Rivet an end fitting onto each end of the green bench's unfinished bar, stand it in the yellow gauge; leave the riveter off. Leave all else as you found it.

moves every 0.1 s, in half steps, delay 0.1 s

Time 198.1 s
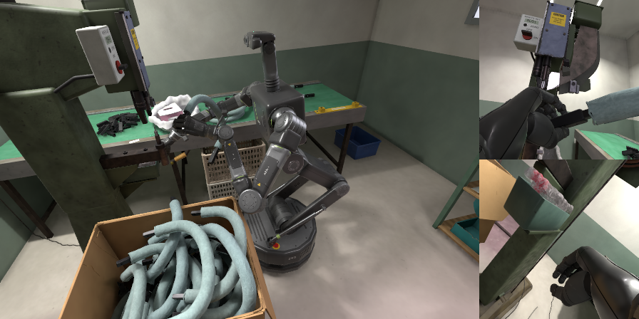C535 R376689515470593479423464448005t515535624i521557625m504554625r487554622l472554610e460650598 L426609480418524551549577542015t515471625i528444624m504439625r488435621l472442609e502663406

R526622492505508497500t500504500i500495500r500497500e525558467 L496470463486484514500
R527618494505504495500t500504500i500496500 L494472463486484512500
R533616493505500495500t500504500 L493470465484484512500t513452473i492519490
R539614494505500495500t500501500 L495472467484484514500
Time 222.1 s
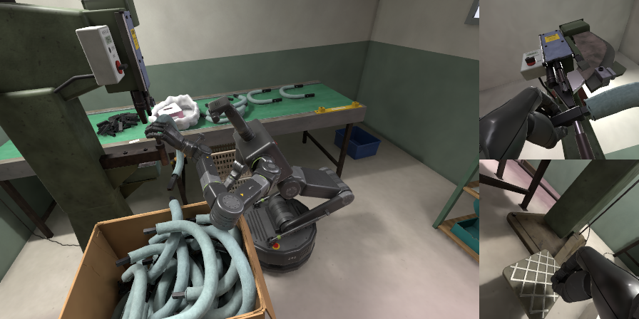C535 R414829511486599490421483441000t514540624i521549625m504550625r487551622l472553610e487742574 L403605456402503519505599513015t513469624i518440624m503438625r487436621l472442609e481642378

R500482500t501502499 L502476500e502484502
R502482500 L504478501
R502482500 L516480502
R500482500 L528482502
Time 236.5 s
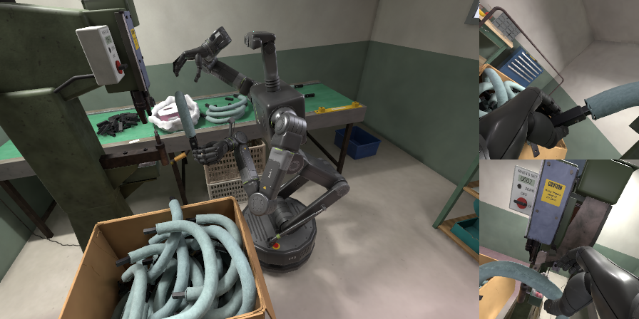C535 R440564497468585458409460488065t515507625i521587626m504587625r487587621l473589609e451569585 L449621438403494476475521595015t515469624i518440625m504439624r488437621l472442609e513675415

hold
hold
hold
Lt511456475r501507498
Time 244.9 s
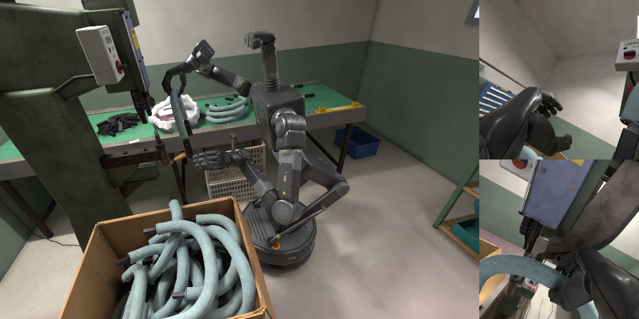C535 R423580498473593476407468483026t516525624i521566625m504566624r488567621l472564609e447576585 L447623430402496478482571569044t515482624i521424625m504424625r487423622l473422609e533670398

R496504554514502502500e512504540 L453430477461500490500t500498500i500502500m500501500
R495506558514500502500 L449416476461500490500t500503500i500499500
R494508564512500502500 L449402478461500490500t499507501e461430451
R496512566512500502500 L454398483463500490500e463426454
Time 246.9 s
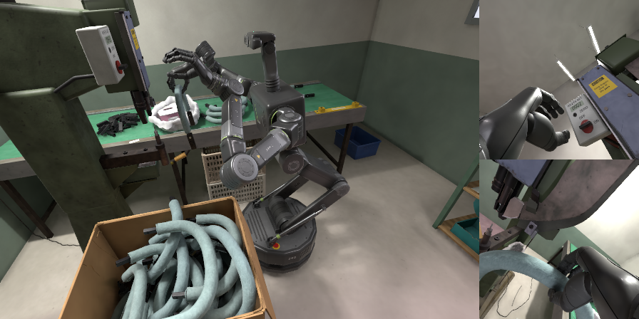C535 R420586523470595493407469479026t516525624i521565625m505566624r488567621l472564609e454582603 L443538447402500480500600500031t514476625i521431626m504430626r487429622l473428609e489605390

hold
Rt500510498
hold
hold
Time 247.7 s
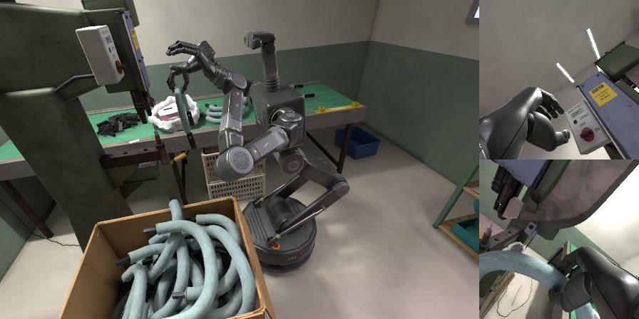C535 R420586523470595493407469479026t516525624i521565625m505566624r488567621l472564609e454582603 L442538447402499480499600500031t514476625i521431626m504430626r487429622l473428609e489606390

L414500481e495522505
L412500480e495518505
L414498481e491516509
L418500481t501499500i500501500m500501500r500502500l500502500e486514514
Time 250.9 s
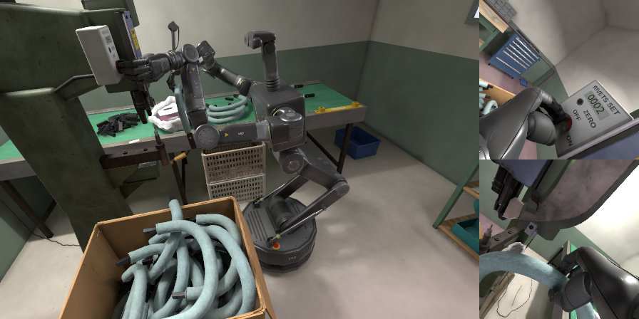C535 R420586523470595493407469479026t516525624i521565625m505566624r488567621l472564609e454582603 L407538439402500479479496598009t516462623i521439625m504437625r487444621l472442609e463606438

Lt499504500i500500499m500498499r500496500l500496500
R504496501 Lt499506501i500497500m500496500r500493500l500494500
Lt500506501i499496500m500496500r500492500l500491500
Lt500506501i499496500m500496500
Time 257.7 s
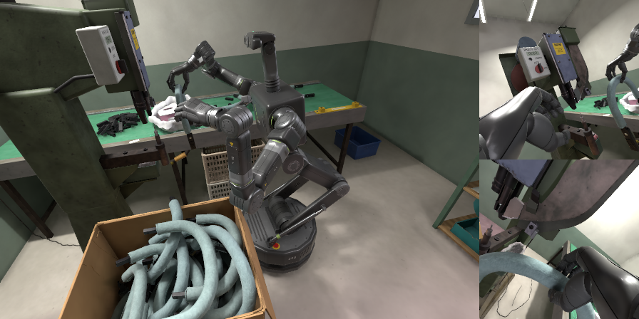C535 R420586523470595493407469479026t516525624i522565625m504566624r488567621l472564609e454582603 L454585425453568556566570471032t515476624i521430625m504430625r487429621l472428609e498647395

L490584527477522494500e539538498
L490586525476520496500
L490592529476520496500
L487594532476522496500
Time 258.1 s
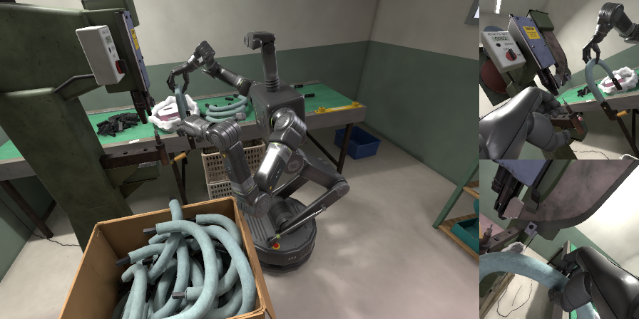C535 R420586523470595493407469479026t516525624i522565625m504566624r488567621l472564609e454582603 L452603430463578550562561450032t515476624i521430625m504430625r487429621l472428609e505655396

L484600536476522496500
L482600538478522497500e516540531
L482604540478520497500e515540533
L482598538478520497500e514534528
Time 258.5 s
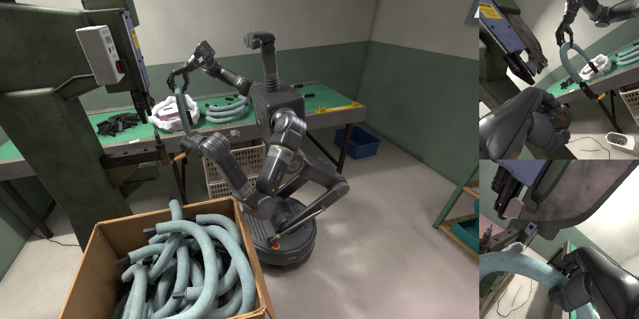C535 R420586523470595493407469479026t516525624i522565625m504566624r488567621l472564609e454581603 L448628439474588540553548430032t515476624i521430625m504430625r487429621l472428609e509663402

L490564525484512498500
L497522510
hold
hold
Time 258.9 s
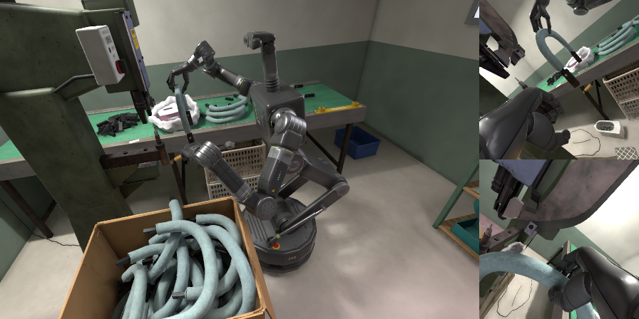C535 R420586523470595493407469479026t516525624i522565625m504566624r488567621l472564609e454582603 L447636442477591536550542424032t515476624i521430625m504430625r487429621l472428609e510666404

hold
hold
hold
L500498500
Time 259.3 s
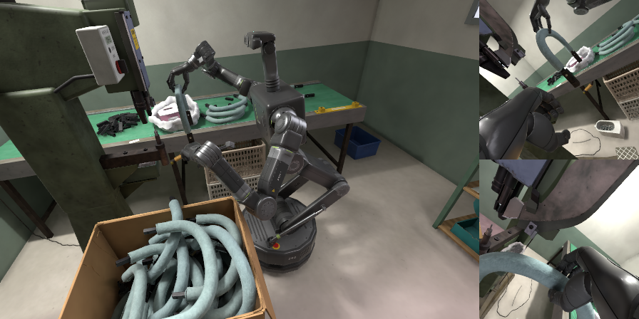C535 R420586523470595493407469479026t516525624i522565625m504566624r488567621l472564609e454582603 L447636441477591536550543424032t515476624i521430625m504430625r487429621l472428609e510666404

hold
hold
hold
B497500498
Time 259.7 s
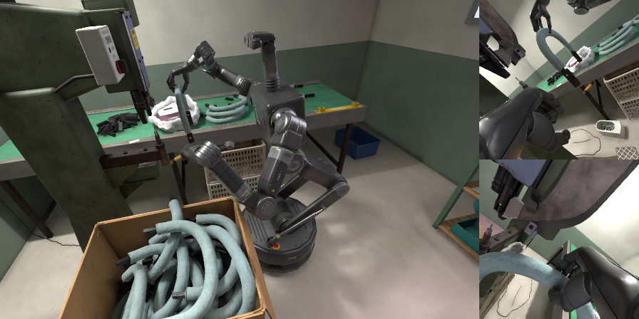C535 R420586523470595493407469479026t516525624i522565625m504566624r488567621l472564609e454582603 L446636441477591536550543424032t515476624i521430625m504430625r487429621l472428609e510666404

B487498492
L504496503 B473497483
B460496474
B449495468
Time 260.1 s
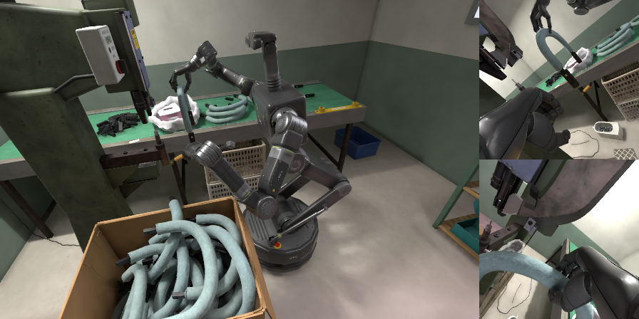C535 R426586529470595494406470482026t516525624i522565625m504566624r488567621l472564609e469581610 L450637447478591537547543423032t515476624i521430625m504430625r487429621l472428609e515666409

B443494464
B440494462
B441494462
B445494465
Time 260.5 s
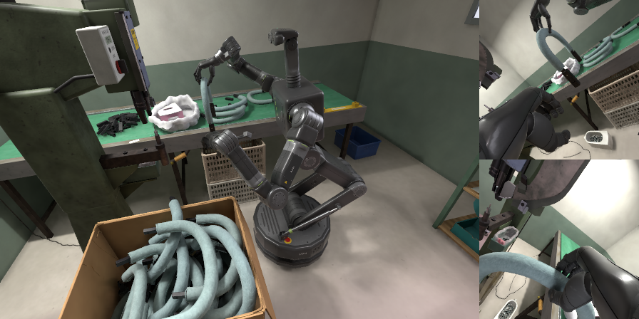C535 R455585550469595497405469493026t516525624i522565625m504566624r488567621l472564609e505581626 L470636466482591538538542418032t515476624i521430625m504430625r487429621l472428609e528666420

B452495469
B463496476
B475497484
Rt502511498i499495499 B489499493
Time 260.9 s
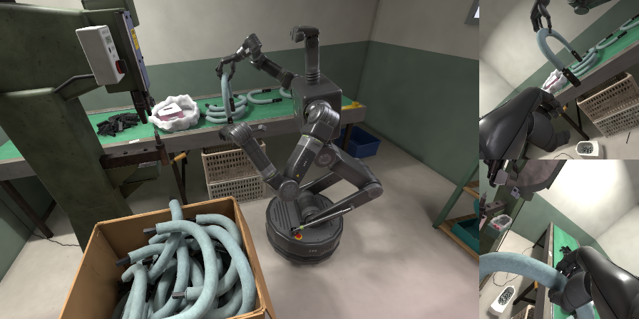C535 R480585564468595500405468501026t516525624i522565625m504566624r488567621l472564609e530582634 L486635479485590540530543415032t515476624i521430625m504430625r487429621l472428609e538666427

B498499495
B499496491
B497493483
B494490474
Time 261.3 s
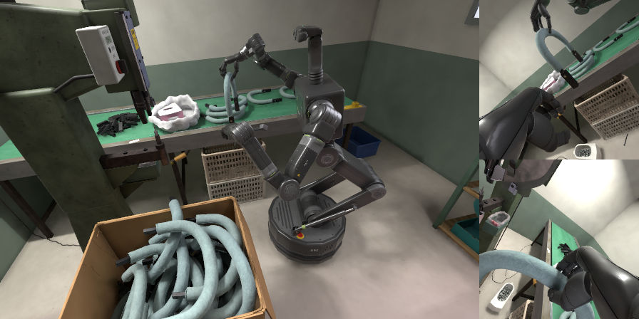C535 R479586568470595502405469504026t517525624i521566625m504566624r488567621l472564609e534582637 L484637483487590541528543414032t515476624i521430625m504430625r487429621l472428609e536666431

B492487466
B490484460
B489482453
Rt500510498i499493499 B487481447
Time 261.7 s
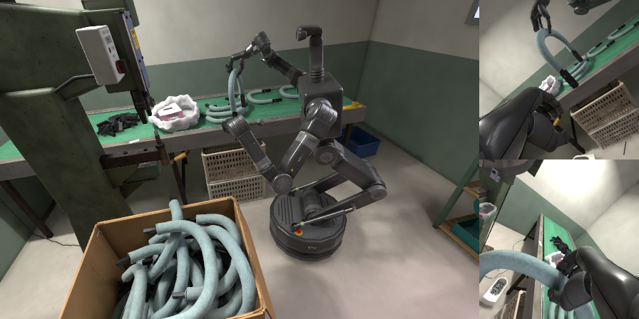C535 R490586585469595505406469514026t517525624i521566625m504566624r488567621l472564609e553581650 L485636500491590542519543412032t515476624i521430625m504430625r487429621l472428609e530666445

B486479441
B485476435
B483474431
B482473426
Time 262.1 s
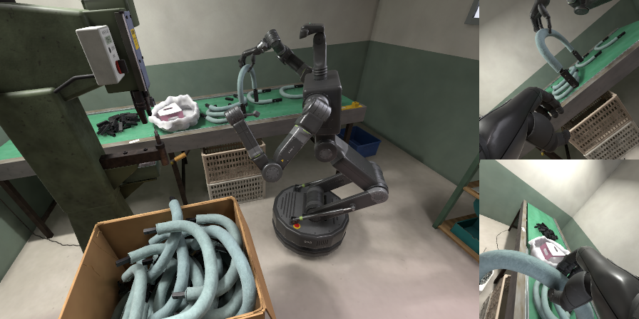C535 R510586613471595510410469531026t516525624i520565626m504566624r488567621l472564609e586581666 L490636530499590543503543410032t515476624i521430625m504430625r487429621l472428609e524666468

B481472424
B481471421
Rt499510498i500493498m501498500 B480470418
B480470418
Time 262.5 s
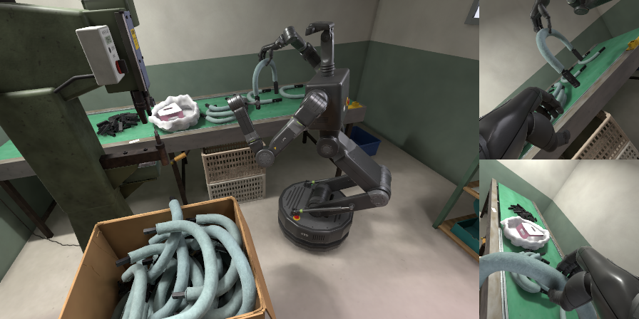C535 R548586646474595517421469554026t516525624i520565626m504566624r488567621l472564609e630581676 L507636571510591541479542412032t515476624i521430625m504430625r487429621l472428609e523666499

B479470417
B479470417
B480470418
B480470419
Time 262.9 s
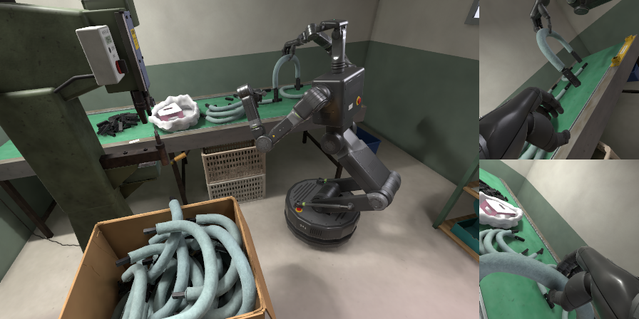C535 R585586665479595523435469570026t515525624i521565625m504566625r488567621l472564609e677582675 L528636601519591538460542419032t515476624i521430625m504430625r487429621l472428609e529666531

B481472423
Rt502511497i500494498 B482473426
B483474428
B484475433
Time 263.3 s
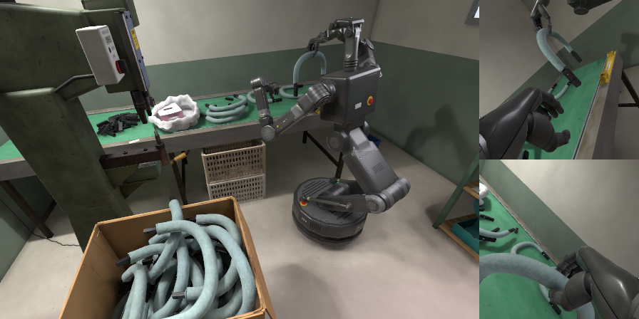C535 R633586676485595527455469584026t515525624i521565625m504566625r488567621l472564609e719582664 L561636629528591532440542432032t515476624i521430625m504430625r487429621l472428609e542666557

B485477439
B487479445
B488482451
B490485457
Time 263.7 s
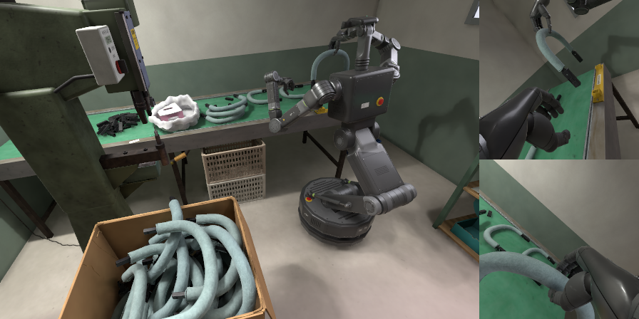C535 R662586676490595529469469590026t516525624i521565625m504566625r488567621l472564609e748582649 L584636641532591527430542442032t515476624i521430625m504430625r487429621l472428609e555666575

B492487464
B494489471
B495492479
B497495487
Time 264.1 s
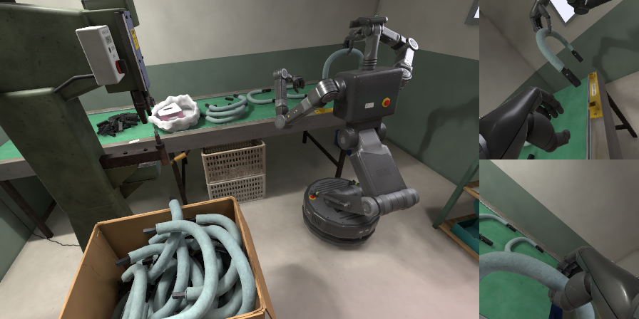C535 R682586674493595530479469593026t516525624i521565625m504566625r488567621l472564609e762582640 L601636647535591523424542450032t515476624i521430625m504430625r487429621l472428609e563666583

B499498494
hold
hold
hold
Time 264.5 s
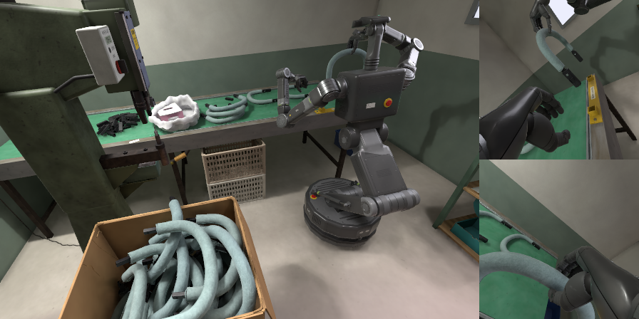C535 R684586674493595530480469593026t516525624i521565625m504566625r488567621l472564609e763582639 L602636648536591523424543451032t515476624i521430625m504430625r487429621l472428609e564666584

hold
hold
hold
hold
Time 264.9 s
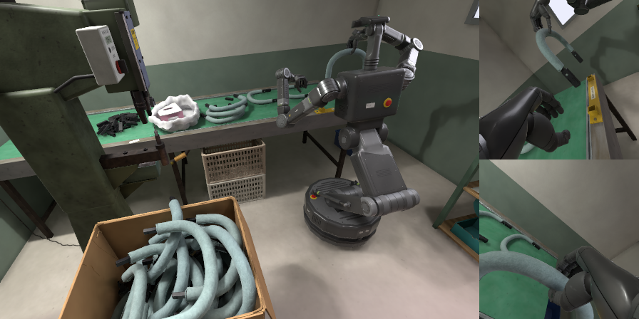C535 R684586673493595530480469593026t516525624i521565625m504566625r488567621l472564609e763582639 L602636647536590523424543451032t515476624i521430625m504430625r487429621l472428609e564666584

R497522495502500500500
R493546491506500501500
R494560489508500501500
R495556491508500501500
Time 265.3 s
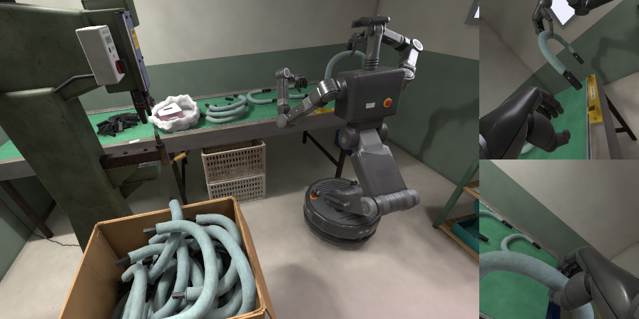C535 R683592673493594533480466592026t516525624i521565625m504566625r488567621l472564609e765585639 L602636647536590523424543451032t515476624i521430625m504430625r487429621l472428609e564666584

R493556491506500501500
R491556491506500501500
R493550491506500501500
R497544493e506518501
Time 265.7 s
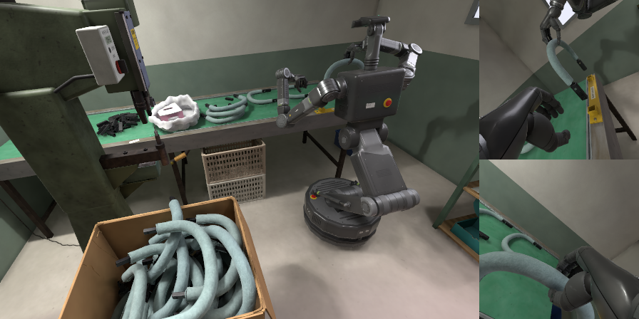C535 R681604671492592537480462590026t516525624i521565625m504566625r488567621l472564609e766591640 L602636647536591523424543451032t515476624i521430625m504430625r487429621l472428609e564666584

R499534494502500500500e504510499
R501528496
R501524496
R500522498
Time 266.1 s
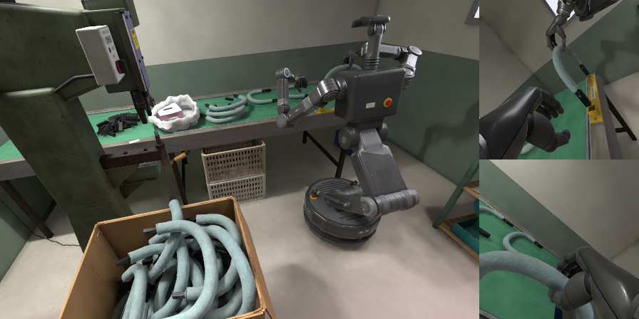C535 R681613671492592539480461590026t516525624i521565625m504566625r488567621l472564609e767594640 L602636647536591523424543451032t515476624i521430625m504430625r487429621l472428609e564666584

R500510498
hold
hold
R500500498500500498500t501510498m500497498
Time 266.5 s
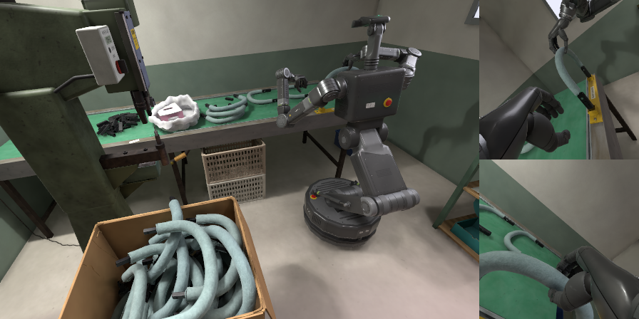C535 R681614671492592539480461590026t516525624i521565625m504566625r488567621l472564609e767595640 L602636647536590523424543451032t515476624i521430625m504430625r487429621l472428609e564666584

R500502498
R498504498
R498504498
R500504498
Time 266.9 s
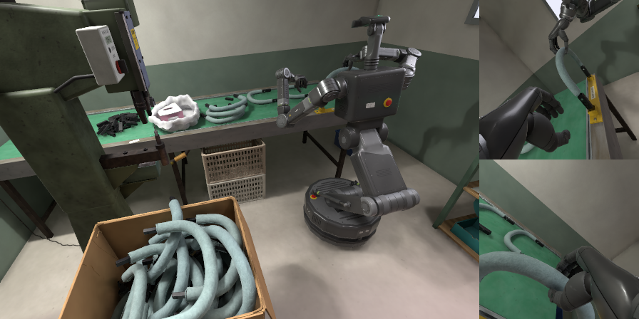C535 R681616671493592539480461590026t516525624i521565625m504566624r488567621l472564609e766595641 L602636647536591523424543451032t515476624i521430625m504430625r487429621l472428609e564666584

R500504498
R500504498
R500504498
R500504498
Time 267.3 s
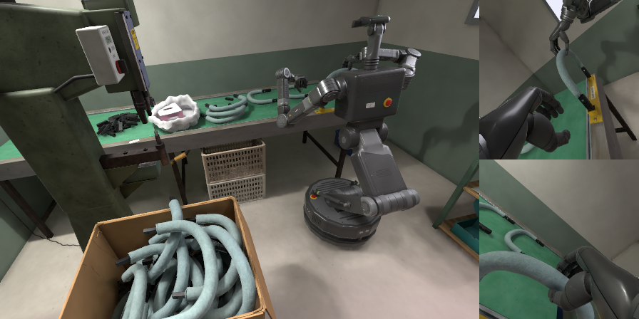C535 R681617671493592539480461590025t516525624i521565625m504566624r488567621l472564609e767596641 L602636647536590523424543451032t515476624i521430625m504430625r487429621l472428609e564666584

R501506496
R502510498
R502510498
R500512498
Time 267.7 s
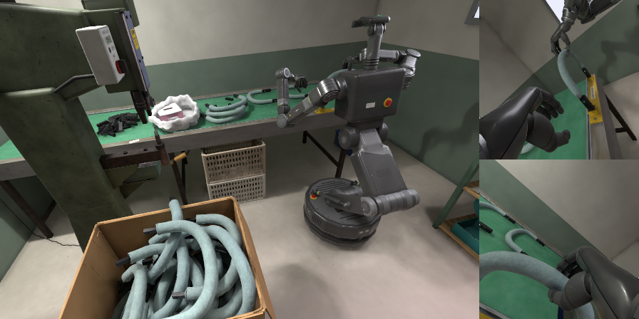C535 R681619671493592539480461590026t516525624i521565625m504566624r488567621l472564609e767598641 L602636647536590523424543451032t515476624i521430625m504430625r487429621l472428609e564666584

R501512496
R500512498
R500512498
R500510498
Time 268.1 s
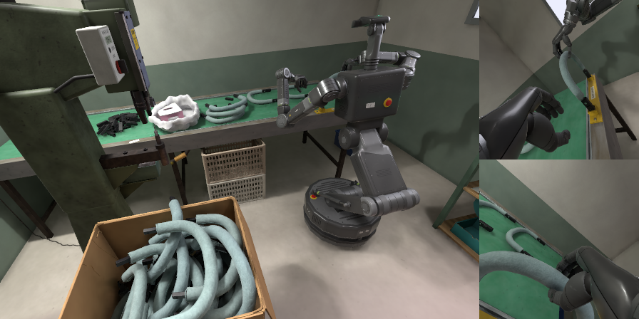C535 R681622671493592539480461590026t516525624i521565625m504566624r488567621l472564609e767599641 L602636647536590523424543451032t515476624i521430625m504430625r487429621l472428609e564666584

R500506498
hold
hold
R500504498500500500500t501508499i500495499m500497500
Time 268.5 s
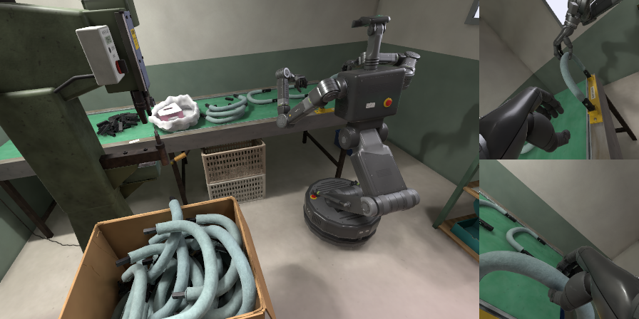C535 R681624671493592539480460590025t516525624i521565625m504566624r488567621l472564609e767600641 L602636647536590523424543451032t515476624i521430625m504430625r487429621l472428609e564666584

Rt500503500i500498500m500499500
Rt500499500i500501500m500501500r500501500l500501500
Rt500498500i500502500r500502500l500502500
Rt500497500i500502500m500502500r500503500l500503500
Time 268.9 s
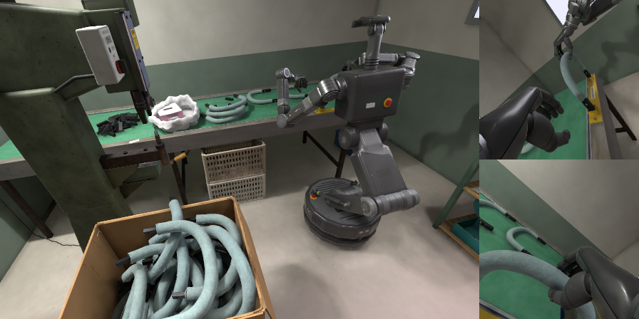C535 R681624671493592539480461590027t516525624i521566625m504567624r488567621l472565609e767600641 L602636647536591523424543451032t515476624i521430625m504430625r487429621l472428609e564666584

Rt500497500i500503500m500503500r500503500l500503500
Rt500494500i500507500m500506500r500506500l500507500
Rt500490500i500513500m500512501r500511500l500515500
Rt500488500i500515500m500514501r500513501l500516500
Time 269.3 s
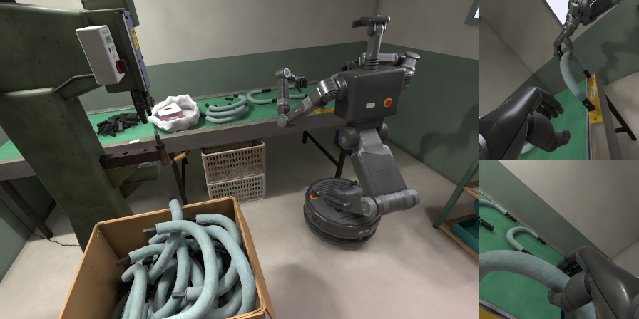C535 R681624671493592539480461590037t516520624i521571625m504572624r488573621l472571609e767600641 L602636647536590523424543451032t515476624i521430625m504430625r487429621l472428609e564666584

hold
Rr500505500l501504500
Rl500503500
hold
